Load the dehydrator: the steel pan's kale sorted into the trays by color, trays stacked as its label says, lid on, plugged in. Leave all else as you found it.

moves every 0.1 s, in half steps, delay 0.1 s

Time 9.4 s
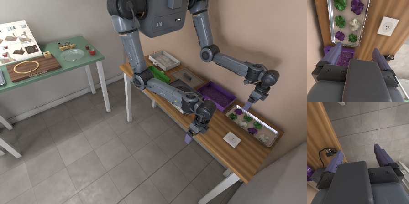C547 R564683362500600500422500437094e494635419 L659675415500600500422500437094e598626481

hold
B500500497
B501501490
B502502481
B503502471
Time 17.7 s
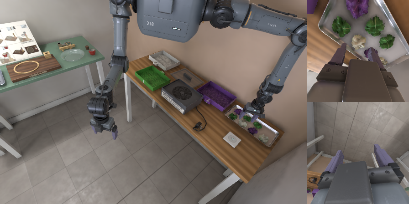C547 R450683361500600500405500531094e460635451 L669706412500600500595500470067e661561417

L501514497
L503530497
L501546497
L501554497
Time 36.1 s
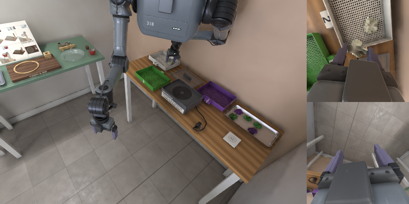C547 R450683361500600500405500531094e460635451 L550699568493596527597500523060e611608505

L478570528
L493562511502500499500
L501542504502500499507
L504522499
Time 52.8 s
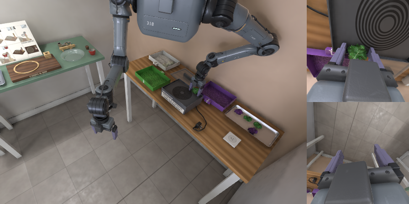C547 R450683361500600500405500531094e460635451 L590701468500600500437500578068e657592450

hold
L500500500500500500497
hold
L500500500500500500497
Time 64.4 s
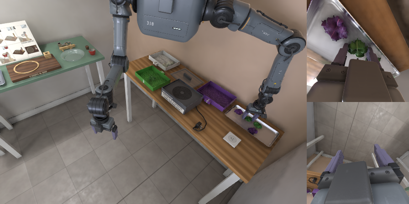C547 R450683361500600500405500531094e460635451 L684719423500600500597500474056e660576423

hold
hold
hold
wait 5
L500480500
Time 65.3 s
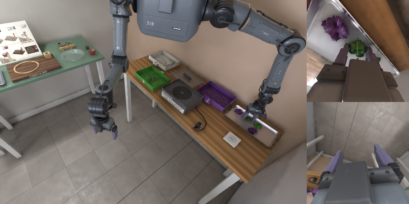C547 R450683361500600500405500531094e460635451 L684718423500600500597500474053e660576423

L500456500
L502426499
L498406501
L489400506500498500500
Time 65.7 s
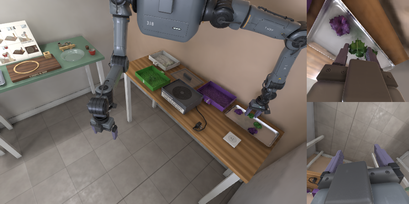C547 R450683361500600500405500531094e460635451 L684706423500600500597500474053e661567421

L471408514503494501500
L441434530505488503500e492430488
L413462542505484503500e494456496
L393484553505480503500
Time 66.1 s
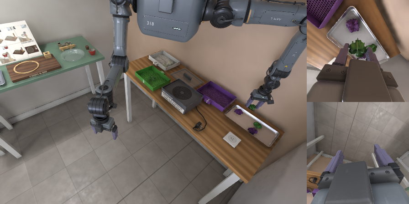C547 R450683361500600500405500531094e460635451 L672688429500600502598501482053e659545415

L388496556505480503500
L384502558505480503500
L384502558507478502500
L384500558507478502500
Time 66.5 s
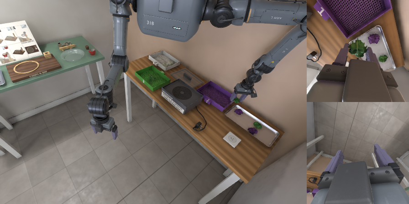C547 R450683361500600500405500531094e460635451 L650688440498600506600502496053e659545415

L384500558505478503500
L384500558506478504500
L384500556508478504500
L386500555507478502500
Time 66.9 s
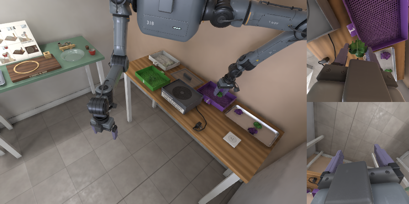C547 R450683361500600500405500531094e460635451 L624688453495599510599504513053e661553417

L384502556505478503500
L384502558505478503500
L384500558507480502500
L384500558507480502500
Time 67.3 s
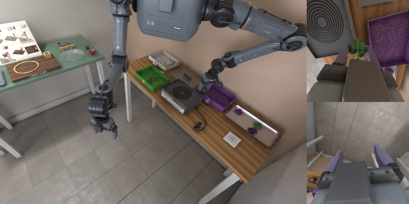C547 R450683361500600500405500531094e460635451 L599688466492599513595504530053e661570424

L384500556505478503500e473612558
L384500558505478503500
L384500556505478503500
L384498558507478502500
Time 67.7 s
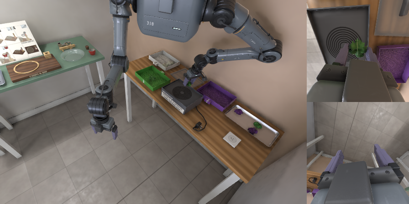C547 R450683361500600500405500531094e460635451 L570688480487598516588504547053e652601442

L386500555507478502500
L385500553504478501500
L384500556504480501500
L382500558505480503500
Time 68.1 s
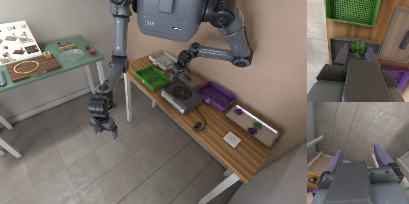C547 R450683361500600500405500531094e460635451 L544688492483597518579502561053e632621462

L385502553505478503500
L391510551504478501500
L401524546504482501500
L428552530503486503500
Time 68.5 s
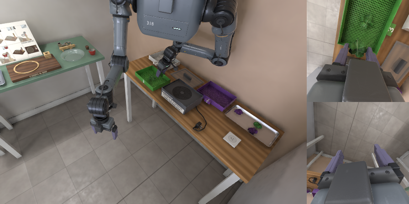C547 R450683361500600500405500531094e460635451 L523690503480596519570501572053e615628474

L460580518503492501500
L486590509
L496586506
L504566501
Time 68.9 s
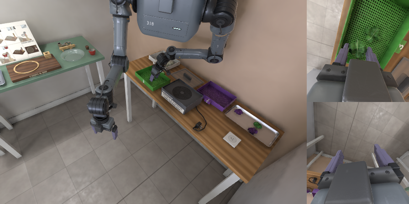C547 R450683361500600500405500531094e460635451 L514706506479596519566500575053e607628481

L506540498501500502514
L501520497
L500508500
hold
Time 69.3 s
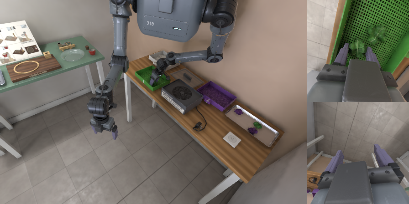C547 R450683361500600500405500531094e460635451 L514714507478596519566500575053e607627482

hold
hold
hold
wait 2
L502480499
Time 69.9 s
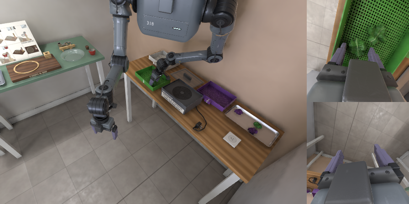C547 R450683361500600500405500531094e460635451 L514714506478596519566500575067e607627482

L502456499
L502428499
L505408496e506506487
L523408488500504500500e509508478
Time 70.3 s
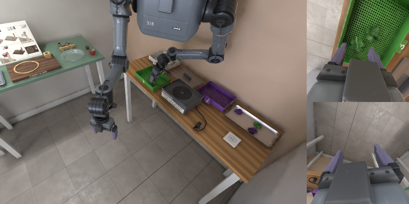C547 R450683361500600500405500531094e460635451 L515699506478596519566500575067e609628480

L547422476497508499500e517510463
L579452459495514497500
L601480449495520497500
L615496440495522497500
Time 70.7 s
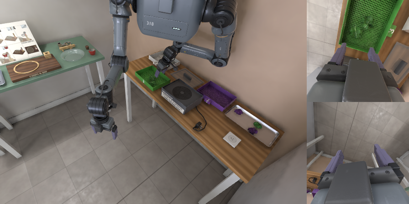C547 R450683361500600500405500531094e460635451 L527688499479596519572502570067e615628473

L616500438495520497500
L614502437493520498500
L614502439493522498500
L614500439495520497500
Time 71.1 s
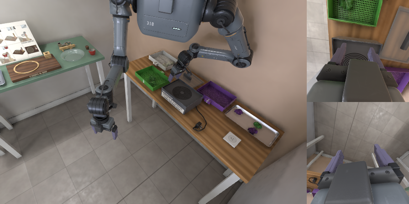C547 R450683361500600500405500531094e460635451 L556688484485597517583503555067e644612451

L614500439496520499500
L615500440496522499500
L615500440496522499500
L615500440495520497500
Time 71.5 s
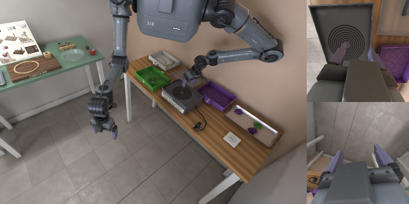C547 R450683361500600500405500531094e460635451 L581688471488598516591504541067e658587432

L614500439495520497500
L615500440496522499500
L614500439496522499500
L614500439495520497500
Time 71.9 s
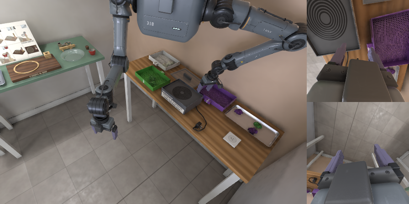C547 R450683361500600500405500531094e460635451 L607688457492599514596505526067e661564420

L614502439493520498500
L614502439493522498500
L613500439495522497500
L612500437495520497500
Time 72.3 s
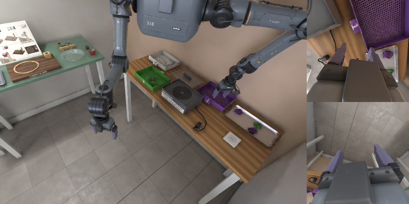C547 R450683361500600500405500531094e460635451 L629688445495599510599504512067e660552416

L614500439493520498500
L614500439493520498500
L614500439495520497500
L613500439495522497500
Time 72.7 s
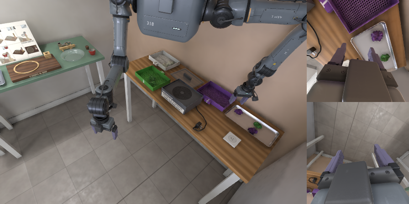C547 R450683361500600500405500531094e460635451 L654688431497600507600503496067e658544414

L613500439494522500500
L613500439494520500500
L611504440495520497500
L600518445495518497500
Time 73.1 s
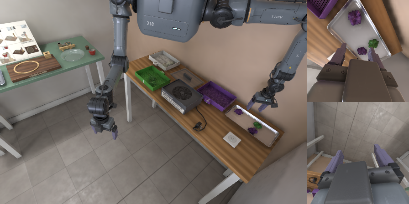C547 R450683361500600500405500531094e460635451 L679688418498600503598502480067e658544414

L584538455495514497500
L556560471497510497500
L527574485
L509564495499502498500
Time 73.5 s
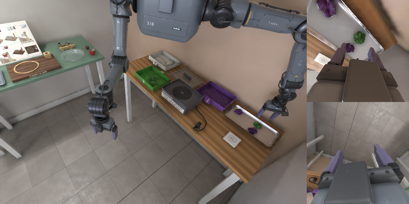C547 R450683361500600500405500531094e460635451 L695700409500600501596500470067e661562418

L502544499
L502520499
L499506498
hold
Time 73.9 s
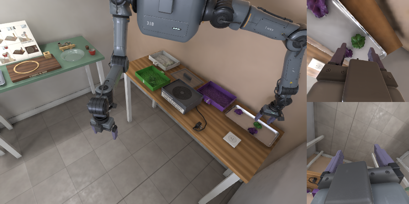C547 R450683361500600500405500531094e460635451 L696706409500600500595500470067e661568420

hold
L500514500
L500532500
L498548501
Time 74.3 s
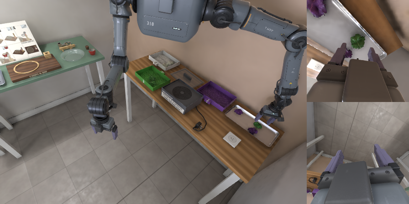C547 R450683361500600500405500531094e460635451 L696709409500600500595500470067e660572421

L500554500498500501500
L500544500
L501528502
L500514500
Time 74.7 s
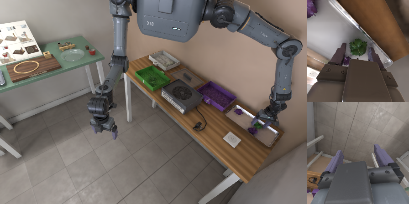C547 R450683361500600500405500531094e460635451 L696718409500600499595500470067e658582423

hold
hold
L498502501
L500500500500500500497
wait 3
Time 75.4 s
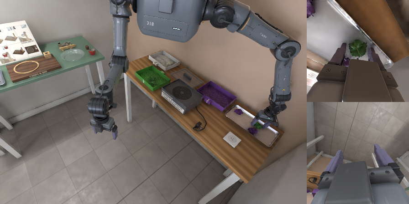C547 R450683361500600500405500531094e460635451 L696719409500600500595500470065e658583423

L500500500500500500497
hold
L500500500500500500497
hold
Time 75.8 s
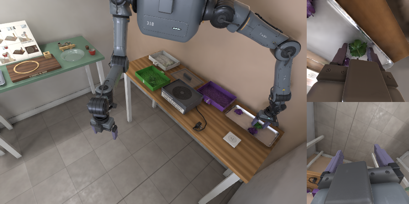C547 R450683361500600500405500531094e460635451 L696719409500600500595500470061e658583423

L500500500500500500497
hold
L500500500500500500497
hold
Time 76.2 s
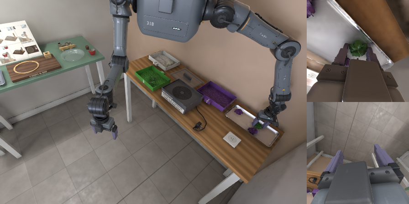C547 R450683361500600500405500531094e460635451 L696719409500600500595500470055e658583423

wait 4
L500500500500500500497
L500500500500500500496
L500500500500500500509
hold
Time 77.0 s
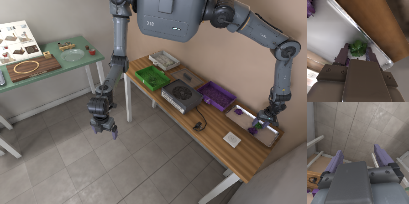C547 R450683361500600500405500531094e460635451 L696719409500600500595500470052e658583423

L500500500500500500497
hold
hold
L500500500500500500509
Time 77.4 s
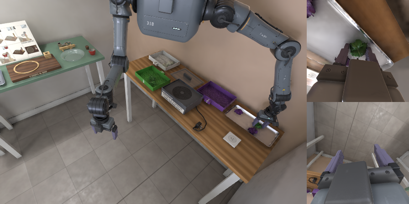C547 R450683361500600500405500531094e460635451 L696719409500600500595500470050e658583423

L498502501500500500497
hold
hold
hold
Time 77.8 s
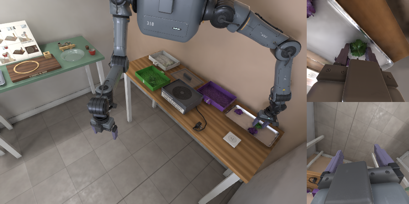C547 R450683361500600500405500531094e460635451 L696719409500600500595500470049e658582423

hold
L500504500
hold
hold
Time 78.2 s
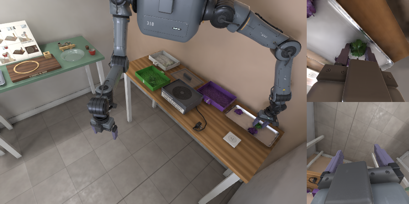C547 R450683361500600500405500531094e460635451 L696718409500600500595500470047e658582423

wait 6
L500502500
L500500500500500500520
hold
hold
hold
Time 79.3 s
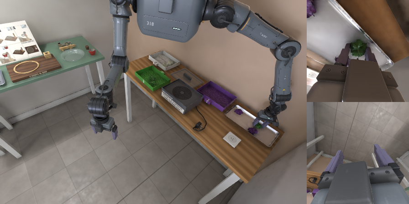C547 R450683361500600500405500531094e460635451 L696719409499600500595501470048e658582423

hold
hold
L500496500
L500484500
